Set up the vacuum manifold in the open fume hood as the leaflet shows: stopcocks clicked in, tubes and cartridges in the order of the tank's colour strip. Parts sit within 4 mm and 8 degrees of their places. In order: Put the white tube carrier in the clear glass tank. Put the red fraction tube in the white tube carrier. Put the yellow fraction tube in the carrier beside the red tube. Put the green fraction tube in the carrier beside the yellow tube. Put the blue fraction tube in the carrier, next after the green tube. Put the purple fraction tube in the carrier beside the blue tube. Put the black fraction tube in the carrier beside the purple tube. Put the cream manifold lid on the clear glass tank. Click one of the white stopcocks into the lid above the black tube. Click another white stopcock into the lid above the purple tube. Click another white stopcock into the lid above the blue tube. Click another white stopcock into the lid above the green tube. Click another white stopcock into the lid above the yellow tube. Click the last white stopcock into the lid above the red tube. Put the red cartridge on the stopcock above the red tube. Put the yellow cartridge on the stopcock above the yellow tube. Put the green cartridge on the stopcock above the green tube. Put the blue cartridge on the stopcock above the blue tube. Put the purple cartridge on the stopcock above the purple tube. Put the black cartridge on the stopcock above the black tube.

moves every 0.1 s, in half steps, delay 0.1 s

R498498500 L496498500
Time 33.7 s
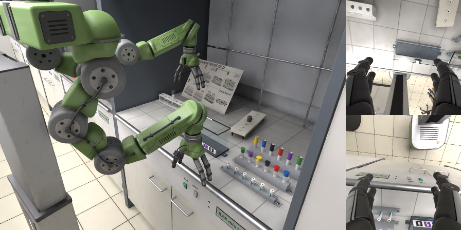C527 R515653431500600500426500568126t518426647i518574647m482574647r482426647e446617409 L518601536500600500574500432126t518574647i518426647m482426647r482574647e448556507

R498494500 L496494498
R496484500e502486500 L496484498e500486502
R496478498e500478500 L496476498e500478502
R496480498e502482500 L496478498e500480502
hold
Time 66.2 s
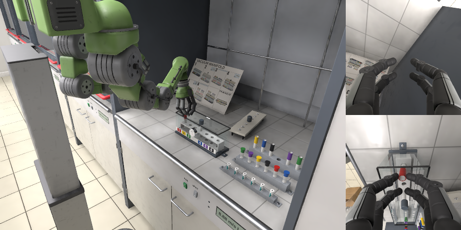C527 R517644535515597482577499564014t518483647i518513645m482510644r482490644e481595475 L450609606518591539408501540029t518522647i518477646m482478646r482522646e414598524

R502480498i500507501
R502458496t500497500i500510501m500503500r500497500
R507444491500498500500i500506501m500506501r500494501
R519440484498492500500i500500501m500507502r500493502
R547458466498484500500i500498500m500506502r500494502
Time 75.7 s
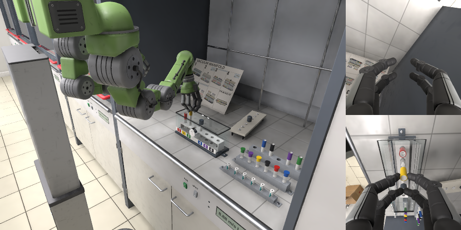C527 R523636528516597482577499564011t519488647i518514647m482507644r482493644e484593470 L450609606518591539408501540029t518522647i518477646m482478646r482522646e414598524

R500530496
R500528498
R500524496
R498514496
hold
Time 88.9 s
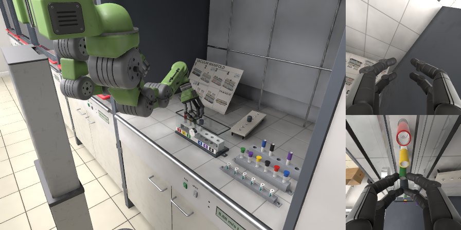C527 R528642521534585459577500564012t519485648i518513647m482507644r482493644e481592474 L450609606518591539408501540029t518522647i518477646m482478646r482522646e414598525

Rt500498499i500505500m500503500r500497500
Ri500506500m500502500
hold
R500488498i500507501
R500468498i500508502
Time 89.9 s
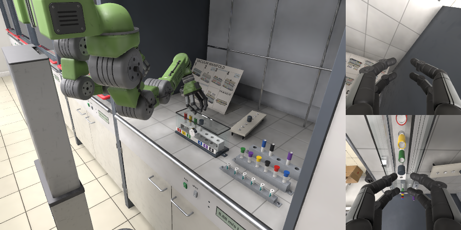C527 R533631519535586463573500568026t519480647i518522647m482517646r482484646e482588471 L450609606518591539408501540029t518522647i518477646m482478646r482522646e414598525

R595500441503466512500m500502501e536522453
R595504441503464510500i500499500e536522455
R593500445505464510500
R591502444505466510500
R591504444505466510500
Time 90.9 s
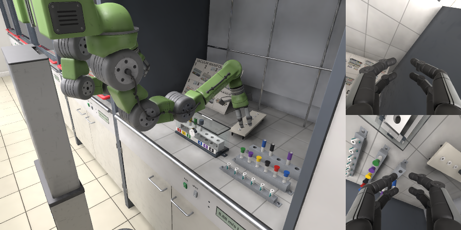C527 R583634490531595492515503599023t519480647i518519647m482519647r482481647e504593448 L450609605518591539408501540029t518522647i518477646m482478646r482522646e414599525

R582528450505466508500
R568526458505472506500
R549520467505480506500
R528510479502486504500
R509502491
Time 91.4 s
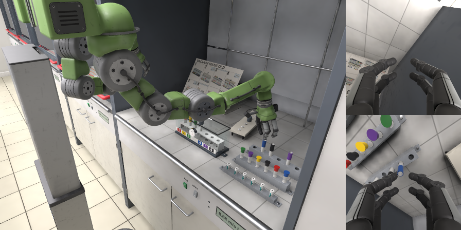C527 R604642479524597503488500599023t519480647i518519647m482519647r482481647e519588442 L450609605518591539408501540029t518522647i518477646m482478646r482522646e414599525

hold
hold
hold
R496510498500500498500
R494520499500502498500
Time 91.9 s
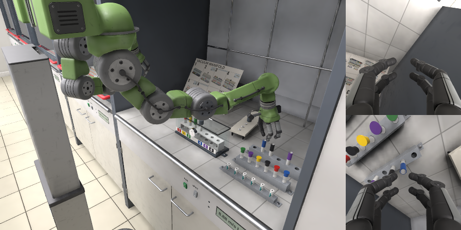C527 R605642478523597504485499599023t519480647i518519647m482519647r482481647e521587442 L450609605518591539408501540029t518522647i518477646m482478646r482522646e414599525

R494522501
R496518500t500503500i500497500m500496500r500503500
R498512498t500506500i500494500m500494500r500505500
R498506498r500505500
Rt500506500i500494500m500494500r500505500
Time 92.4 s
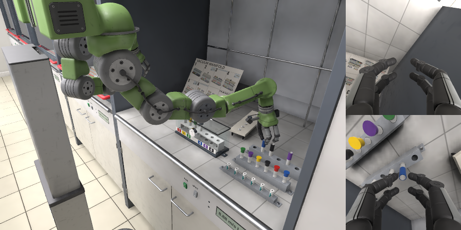C527 R604647478524597504486500599018t519483647i518517647m482517647r482483647e519589442 L450609605518591539408501540029t518522647i518477646m482478646r482522646e414599525

Rt500501500i500499500m500495500r500505500
Rt500503498i500495498m500496498r500503498
Rt500506497i500490495m500493496r500507496
Rt500508497i500488495m500492496r500507496
Rr500506498
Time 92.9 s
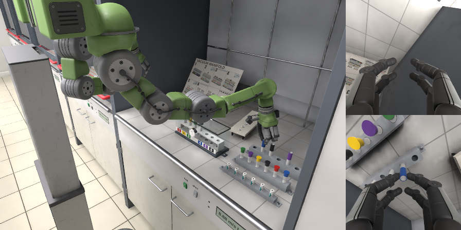C527 R604648478524597504486500599012t519486646i518514647m482509645r482490645e520590442 L450609605518591539408501540029t518522647i518477646m482478646r482522646e414599525

Ri500490496
Rm500497499
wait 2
R498478498
R498456498
R496436498
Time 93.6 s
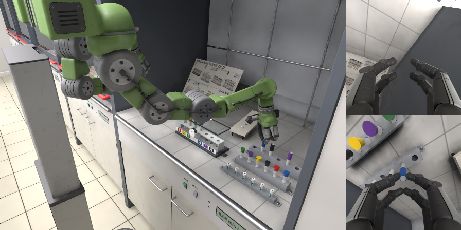C527 R604646478524597504486500599011t519487647i518513646m482506644r482493644e519589442 L450609605517591539408501540029t518522647i518477646m482478646r482522646e414599525

R496424498
R496410498
R492400501500502500500
R475404508500508500500
R453418518498516500500
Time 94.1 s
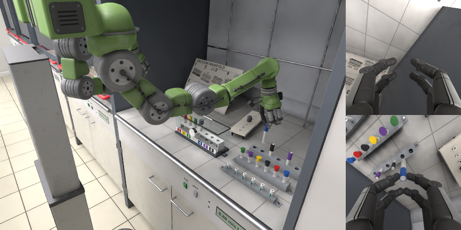C527 R604624478525597504486499599011t519487647i518513646m482506644r482493644e520582442 L450609605517591539408501540029t518522647i518477646m482478646r482522646e414599525

R428448529498524502500
R413472538500530502500
R405490543500532502500
R403498543498534502500
R403502541498534502500
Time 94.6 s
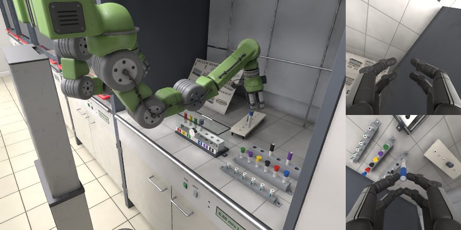C527 R585612487525597499509499600011t519487647i518513646m482506644r482493644e510581447 L450609605517591539408501540029t518522647i518477646m482478646r482522646e414599525

R405500541500534502500e452498520 Le502502502
R403502541500534502500
R403502541498534502500
R403504541498534502500
R409508538500536502500
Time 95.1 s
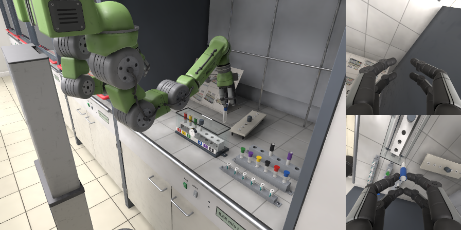C527 R559612498524597491539499592011t519487647i518513646m482506644r482493644e496583452 L450609605518591539408501540029t518522647i518477646m482478646r482522646e414599525

R430526526500536502500
R453544516500536502500
R474560504500536502500
R490564497500532502500
R497554494500524502500
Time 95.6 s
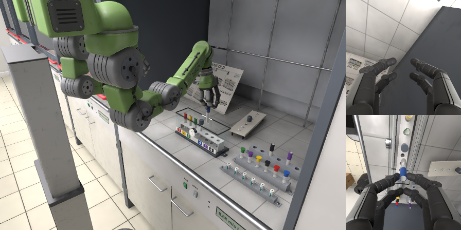C527 R543621506519597484568499573011t519487647i518513646m482506644r482493644e489587456 L450609606518591539408501540029t518522647i518477646m482478646r482522646e414599525

R500536496500516500500
R498518496502508500500
R496504496502502500500
hold
R500498496
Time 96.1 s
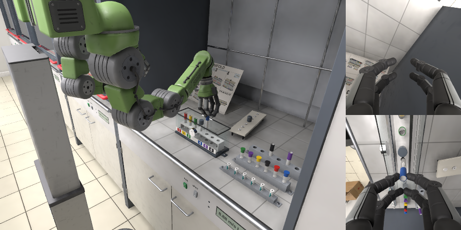C527 R542630505516597482577500564011t519487647i518513646m482506644r482493644e490593456 L450609606518591539408501540029t518522647i518477646m482478646r482522646e414599525

R502500496500500500500
R502506496
R502512496498500500500
R502516496
R500518496498500502500e502504502
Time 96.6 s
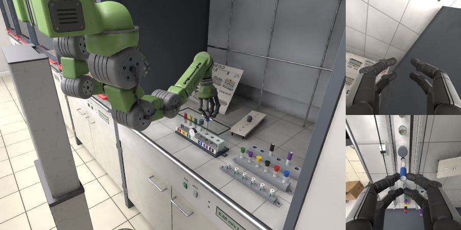C527 R542632505515597481577500564011t519487647i518513646m482506644r482493644e490594457 L450609606518591539408501540029t518522647i518477646m482478646r482522646e414599525

R499520494e500504500
R498524496e498510498
R498528496e498512496
R500530496e497512494
R500530496
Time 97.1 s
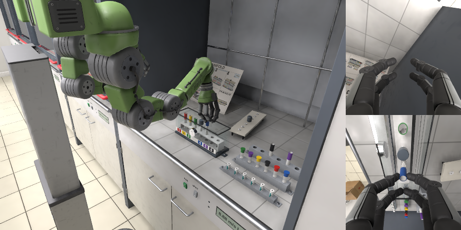C527 R542638505514597480577502564011t519487647i518513646m482506644r482493644e490596456 L450609606518591539408501540029t518522647i518477646m482478646r482522646e414599525

R500526498
R500514498502500498500
Ri500492498
hold
Ri500494498m500498499r500501499
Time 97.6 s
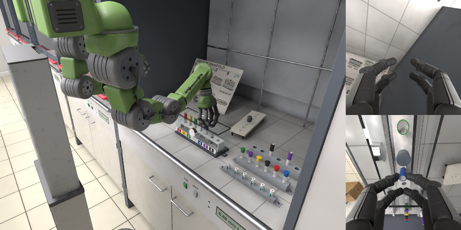C527 R542644505515597481577501564011t519486647i518513646m482506644r482493644e489599455 L450609605518591539408501540029t518522647i518477646m482478646r482522646e414599525

Rt500506497i500495498
Rt500502499i500498499m500499500r500501500
Rt500499500i500501500m500501500r500500501
Rt500499500i500502500m500502500r500499500
Rt500499500i500503500m500502500r500498500
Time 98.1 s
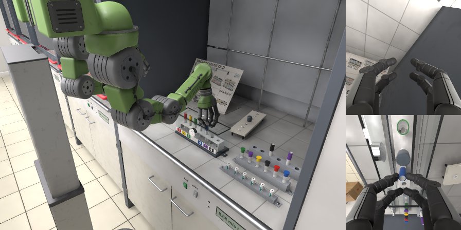C527 R542644505515597481577500564012t519484647i518512647m482507644r482492645e489599455 L450609606518591539408501540029t518522647i518477646m482478646r482522646e414599525

Rt500499500i500504500m500503500r500497500
Ri500505500m500502500r500498500
Rt500500499i500506501
R500496498
R502480498i500507502
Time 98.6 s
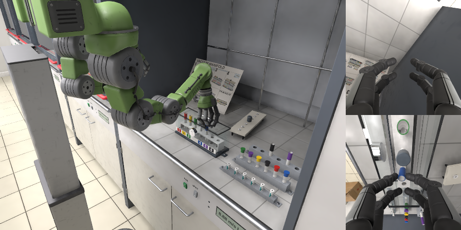C527 R542644505515597481577501564014t519482647i518512645m482510644r482490644e489599455 L450609605518591539408501540029t518522647i518477646m482478646r482522646e414599525

R504460498t500498500i500510501m500503500r500497500
R507442493500498500500m500507501r500494501
R517438484500494500500i500502500m500508502r500493502
R545460466498484500500i500499500m500506502r500494502e519468488 Le502502502
R574484449498476498500i500498500m500504501e526488482
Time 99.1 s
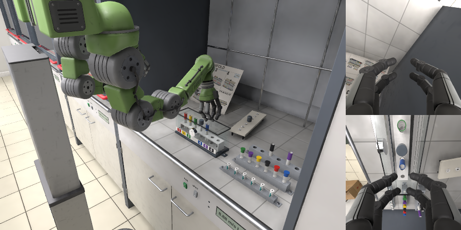C527 R545633504516597481576500565025t519480647i518522647m482515645r482485645e490593455 L450609606518591539408501540029t518522647i518477646m482478646r482522646e414599525

R587496442500472496500e530502475
R589500442500470496500r500499500
R587498442500470496500r500499500
R585498444499472494500
R585498444499472494500
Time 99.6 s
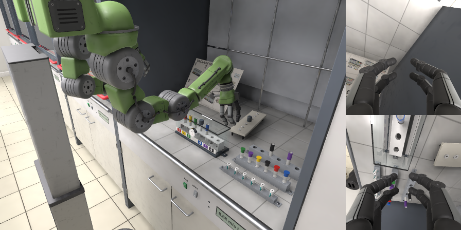C527 R567631489522596485556500583024t519480647i518520647m482519646r482481646e498592449 L450609605518591539408501540029t518522647i518477646m482478646r482522646e414599525

R585500442499470494500
R585502442499470494500
R583506444499470494500
R583510444499470494500
R583514444500470496500
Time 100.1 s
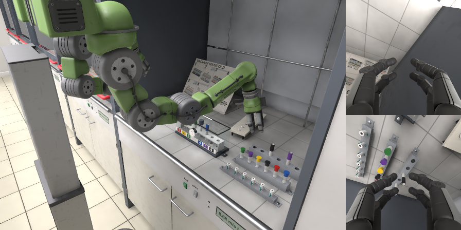C527 R591632474530595491531499595024t519480647i518520647m482519646r482481647e508592442 L450609605518591539408501540029t518522647i518477646m482478646r482522646e414599525

R583520444500470496500
R582522446499470494500
R578524449501472494500
R570524452501474494500
R555520461499480494500
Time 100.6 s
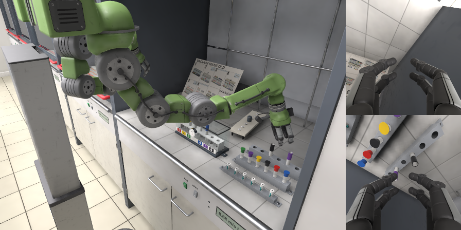C527 R614638460534594499504500600024t519480647i518520647m482519646r482481647e521589435 L450609605518591539408501540029t518522647i518477646m482478646r482522646e414599525

R536512475500486496500
R515504489502492498500
hold
hold
hold
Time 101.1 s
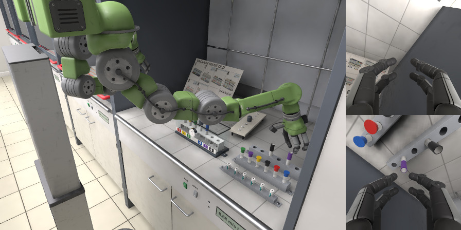C527 R624641454535593503492499600024t519480647i518520647m482519646r482481647e527585431 L450609605517591539408501540029t518522647i518477646m482478646r482522646e414599525

hold
hold
R498512500
R498522502498500500500
R496524500
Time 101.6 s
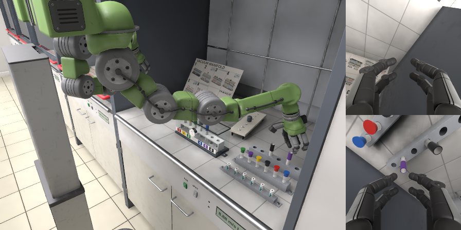C527 R624642454536593503492499600024t519480647i518520647m482519646r482481647e526586431 L450609605517591539408501540029t518522647i518477646m482478646r482522646e414599525

R496520500t500503500i500497500m500498500r500503500
R496514498t500505500i500495500m500496500r500505500
R498504498t500505500i500495500
Rt500505500i500495500m500496500r500505500
Rt500505500i500495500m500496500r500505500
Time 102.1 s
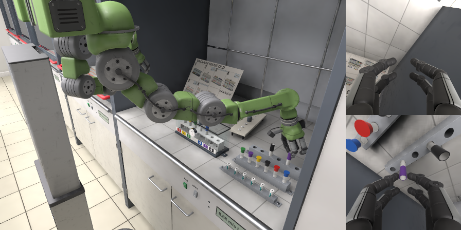C527 R624647454536593502492500600015t519484647i518516647m482516646r482484647e526587432 L450609605517591539408501540029t518522647i518477646m482478646r482522646e414599525

Rt500500499i500499500m500496500r500505500
Rt500500499i500500499m500496500
Rt500505499i500494498m500497499r500503499
Rt500509497i500489496m500493497r500507496
Rt500509497i500487496m500493497r500508496
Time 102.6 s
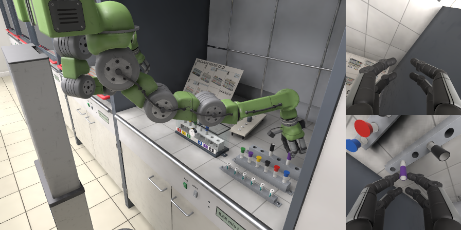C527 R623647454536593503492500600013t519486647i518515647m482511646r482490646e526587432 L450609605517591539408501540029t518522647i518477646m482478646r482522646e414599525

hold
Rt500508497
Rt500507497i500489496m500498499r500502499
Rt500505498i500493497m500501500r500499500
Rt500505499r500499501
